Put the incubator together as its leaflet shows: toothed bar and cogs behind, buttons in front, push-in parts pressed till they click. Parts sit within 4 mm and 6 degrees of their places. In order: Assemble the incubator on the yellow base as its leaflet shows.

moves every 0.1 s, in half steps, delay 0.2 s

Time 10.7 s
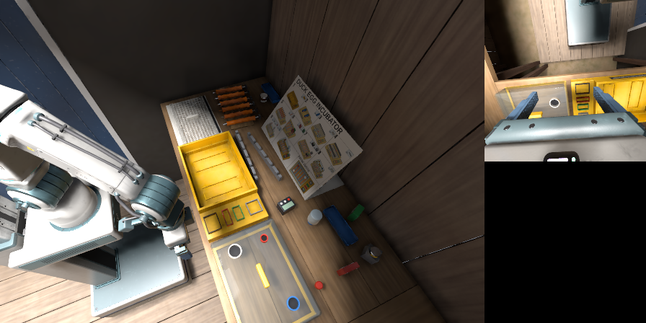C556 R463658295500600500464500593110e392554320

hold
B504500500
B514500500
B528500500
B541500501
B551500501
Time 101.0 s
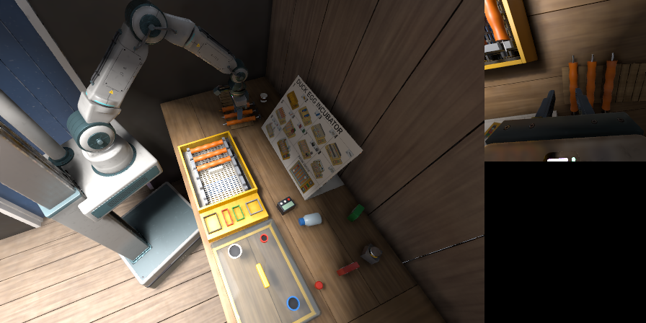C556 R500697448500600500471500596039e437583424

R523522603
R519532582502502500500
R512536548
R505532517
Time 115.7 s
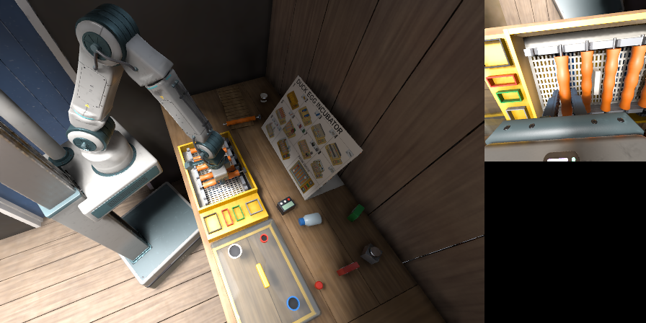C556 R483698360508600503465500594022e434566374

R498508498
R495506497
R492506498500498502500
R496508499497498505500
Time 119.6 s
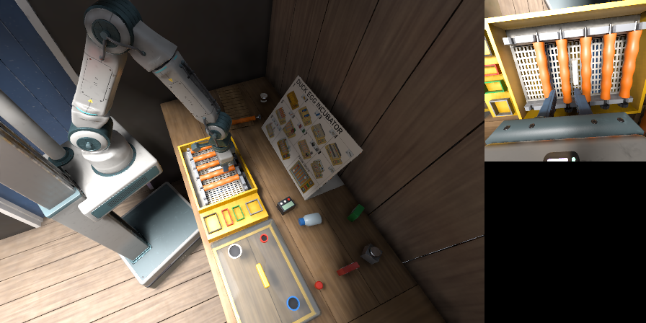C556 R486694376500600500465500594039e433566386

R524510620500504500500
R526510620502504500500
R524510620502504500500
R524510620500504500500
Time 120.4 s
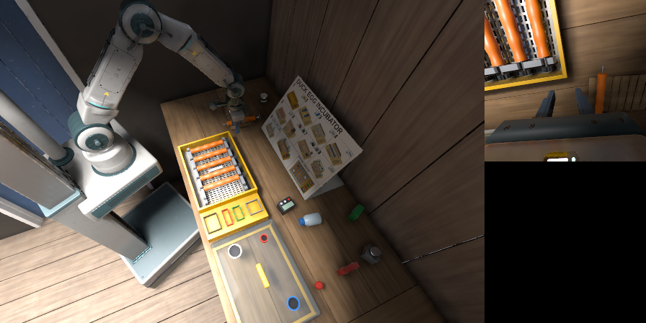C556 R498698428500600500471500596039e437577414

R517532583500502500500
R510534547
R505530517
R502516500
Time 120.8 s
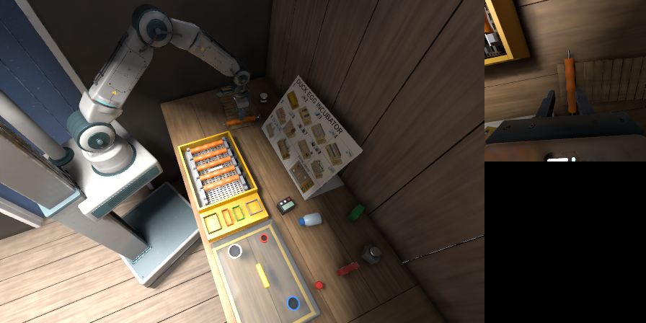C556 R502703450500600500473500596039e439588426

R500506498
hold
hold
hold
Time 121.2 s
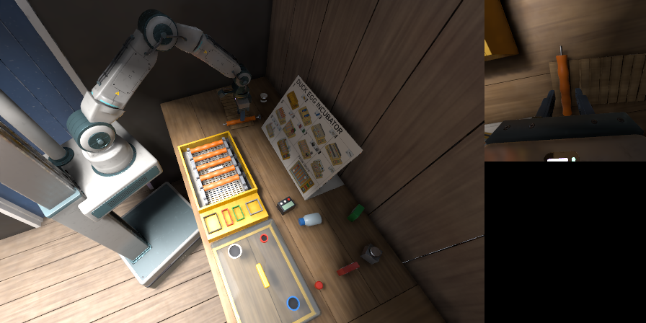C556 R503707452500600500473500596039e441591428

R500500500
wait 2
R500520498
R500538498
R502540498
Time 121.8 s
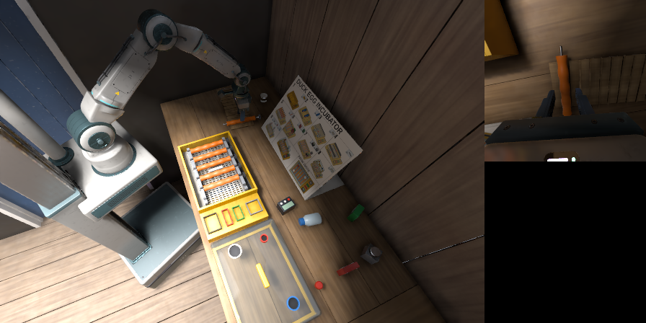C556 R503707452500600500473500596039e441591428

R500528500
R498514500
hold
hold
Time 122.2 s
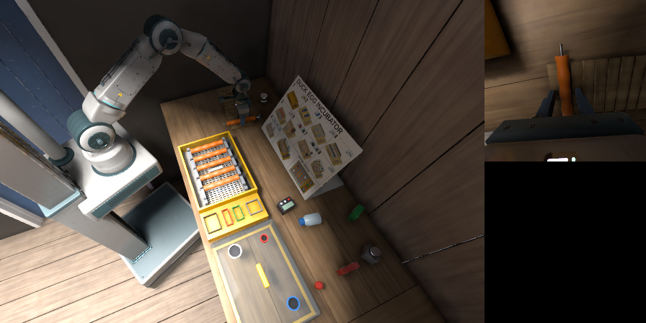C556 R503714452500600500474500596039e443595429

R500500500502500500474
hold
R500500500500500500500
hold
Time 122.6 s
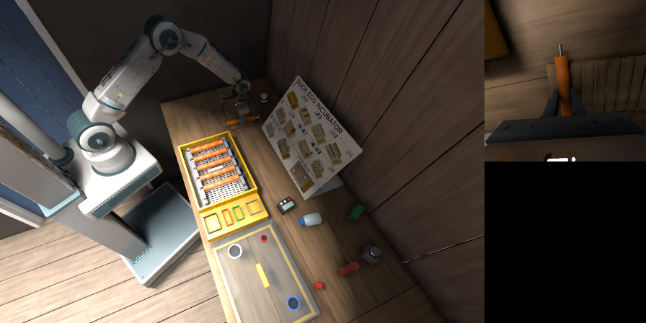C556 R503715452500600501473499596023e444595429

hold
hold
R500476498
R500450492
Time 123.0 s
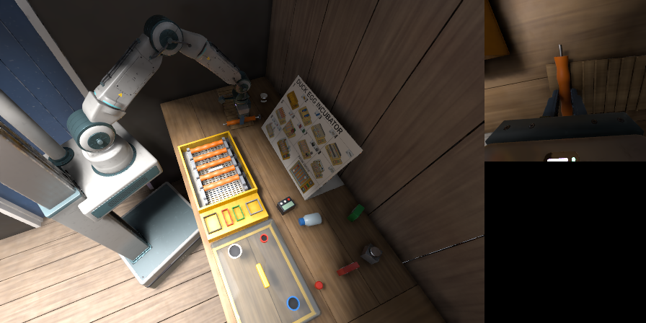C556 R503715452500600500473500596022e444595429

R495428466500498498500
R490422439
R488432414500498498500
R487452397
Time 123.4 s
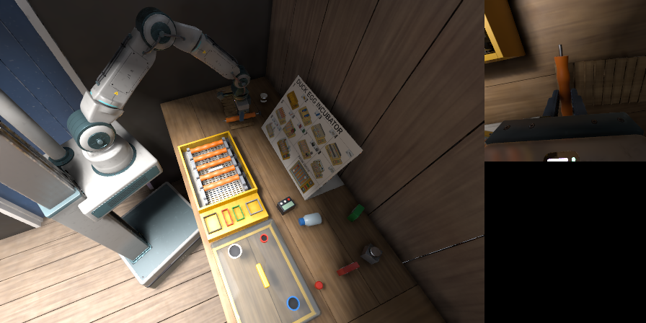C556 R502704447501600501473500596022e441588426

R485472388500496500500
R486484385500496498500
R484490384
R484492384500498498500
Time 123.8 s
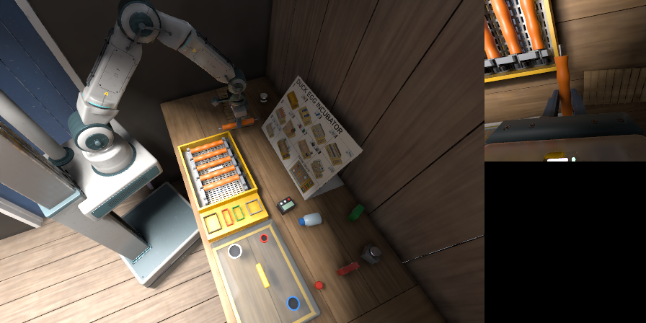C556 R499694425502600501470499596022e436576413

R484494384500496498500e491476445
R484494384500496498500
R483492386500496498500
R484494384500498498500
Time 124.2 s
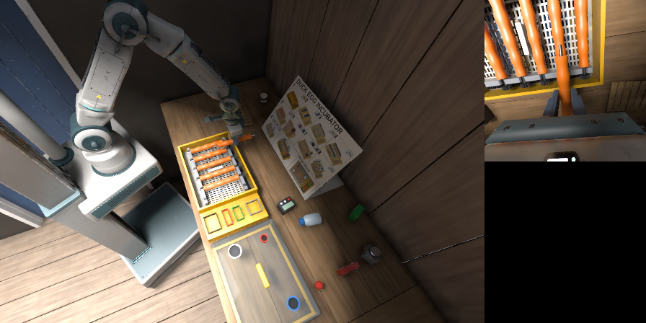C556 R495693400504600502468499595022e434569399

R484494384500498498500
R486494385498498498500
R486494385498496498500
R485498388500496498500
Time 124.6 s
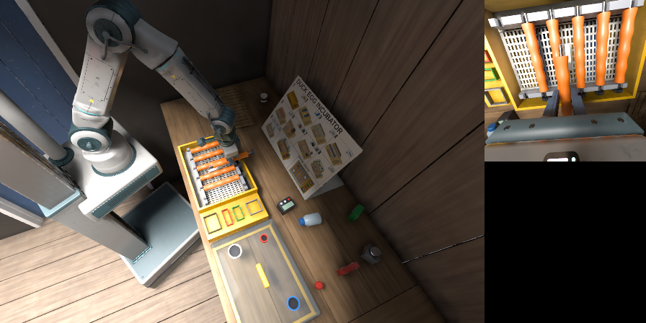C556 R492692375506600503466499594022e433566386

R484508401500498498500
R488520420
R493528454
R497528483
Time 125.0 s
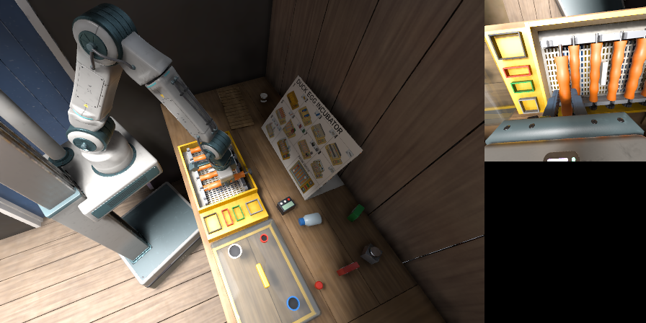C556 R488692352507600503465500593022e433565373

R500516498
R500506500
R500500500500500498500
hold
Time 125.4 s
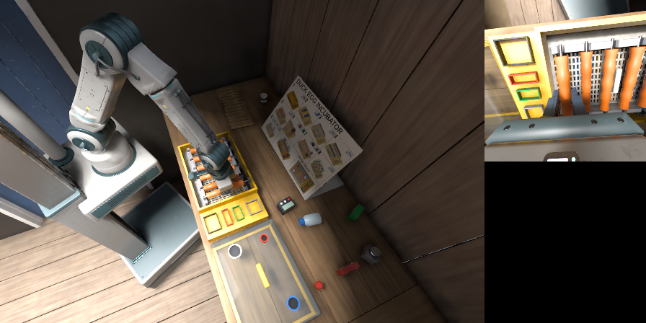C556 R488697349507600503464500593022e436568369

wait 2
R500500500
R500504500
R500510500
R500512500
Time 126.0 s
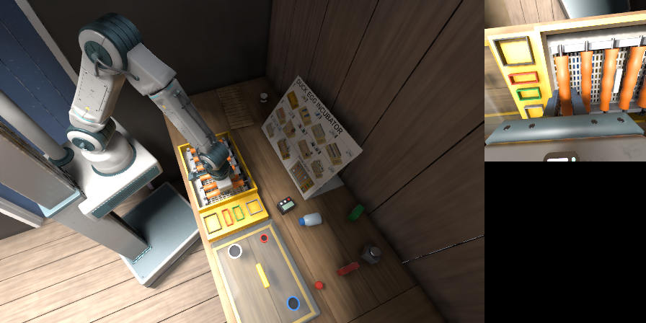C556 R488697348508600503464500593022e436568369

R500510500
R498508500
R496506499
R494506499500500502500
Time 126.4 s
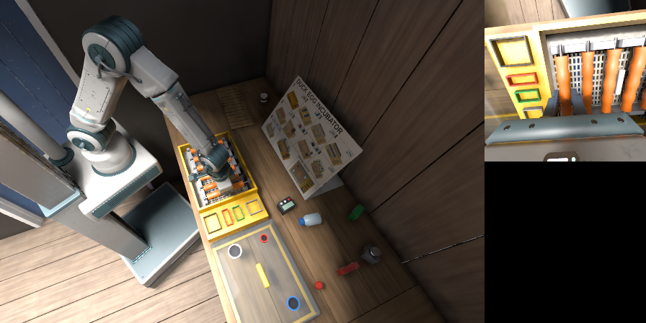C556 R488699348508600503464500593022e437569368

R496508499499500506500
R500510500498500508500
R502510500496500507500
R500510500497500505500
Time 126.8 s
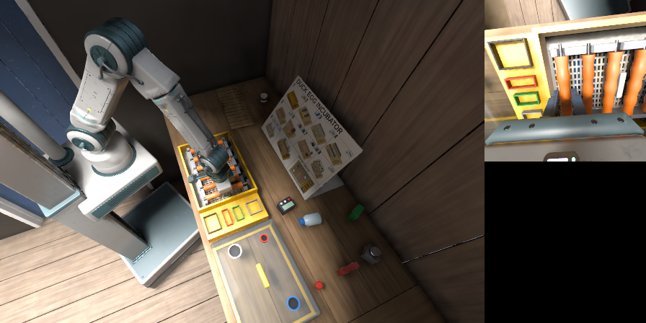C556 R487701348506600503464500593022e439570368

R500512502
R500512500500500502500
R502510500499500504500
R502510500
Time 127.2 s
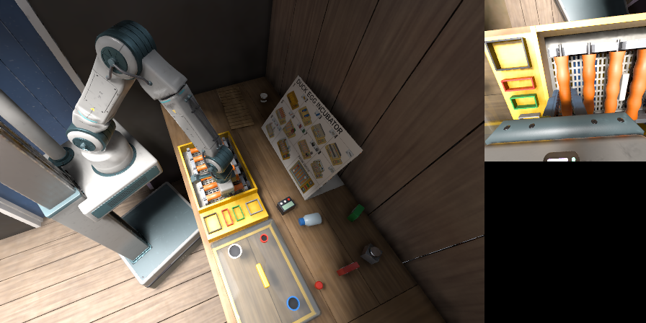C556 R487703348502600501464500593022e442572370

hold
R500500500
hold
hold
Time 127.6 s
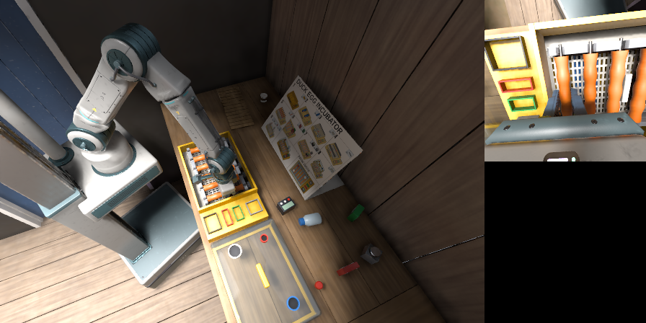C556 R487705348500600501464500593022e443573371

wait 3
R500500500500500500510
R500500500500500500508
hold
hold
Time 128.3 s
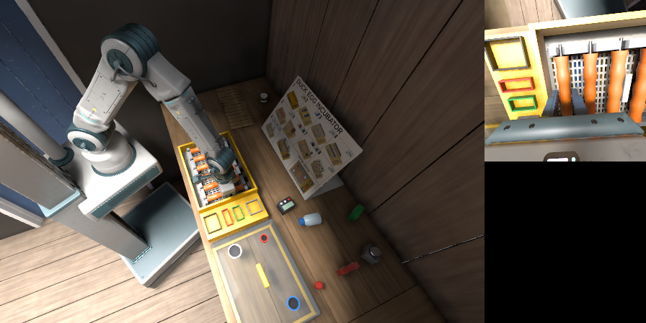C556 R487705348500600500464500593032e443573371

hold
hold
R500484500
R500464502
R501444516502494498500
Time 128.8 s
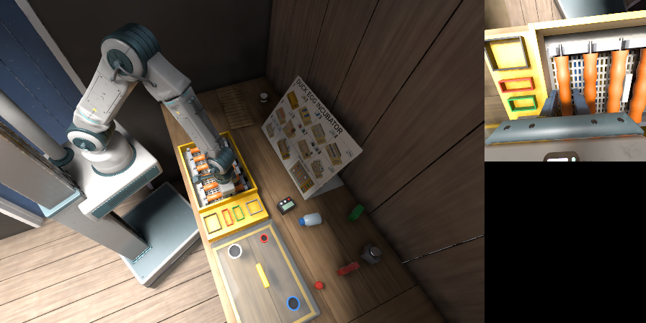C556 R487705348500600500464500593030e443573371

R502434537505486495500
R504440570510478490500
R505456601515468487510
R506466616515462485500
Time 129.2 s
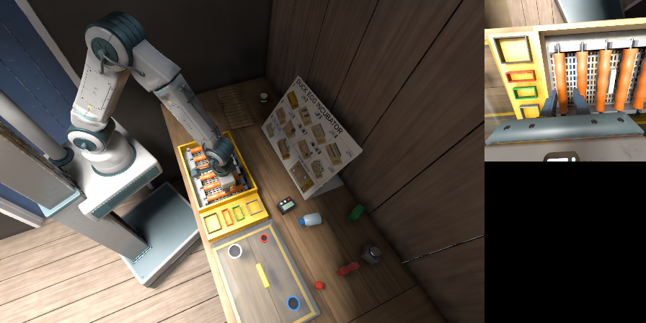C556 R488694352502600502460499592030e436567373

R508470618516460481500
R508472618517462479500
R507474614514464481500
R507488604512470482500
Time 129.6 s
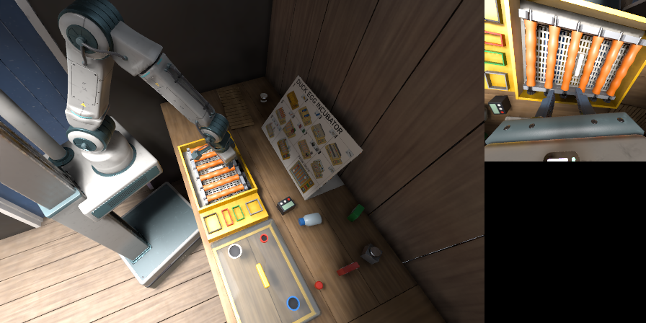C556 R489686375512598515437496578040e426561374

R505506585509478486500
R502520549506486491500
R502524519
R502516502
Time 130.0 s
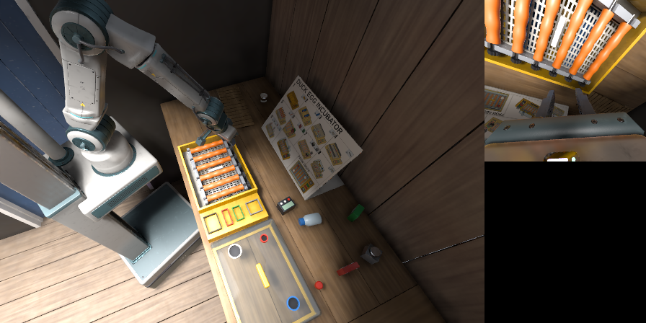C556 R490683397520595526421499561040e424560375

hold
hold
hold
B498500498
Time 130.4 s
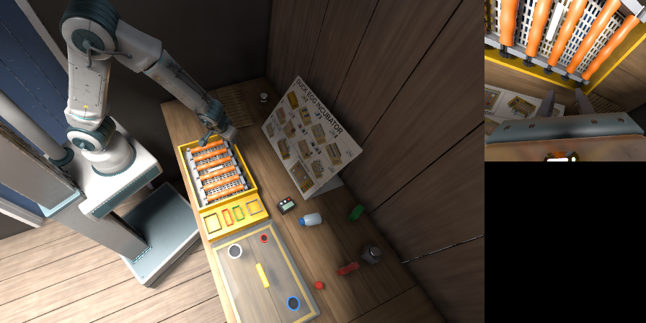C556 R491687400520594528419500559040e427562374

B490500490
B479500479
R497498495 B469501468
B459501459
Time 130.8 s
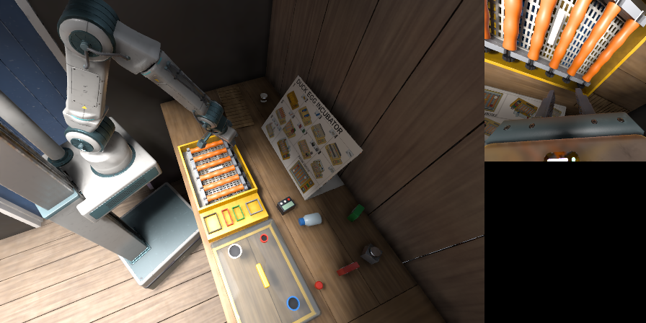C556 R490687396521594527421500561040e426562372

R500500498 B451502451
B443503444
R498498498 B438504438
B434504435
